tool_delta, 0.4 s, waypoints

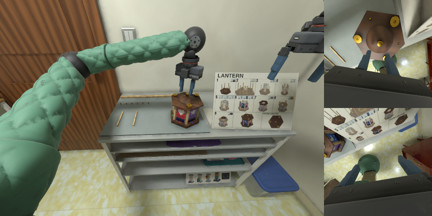R 429 128 348, 0 100 0, 99 0 -16, 110. L 117 243 478, 0 100 1, 79 0 -61, 40. Base. Camera 447, 0 59 81, 100 0 0

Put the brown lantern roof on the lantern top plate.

R499499499 L400504460499500500500 B500500500
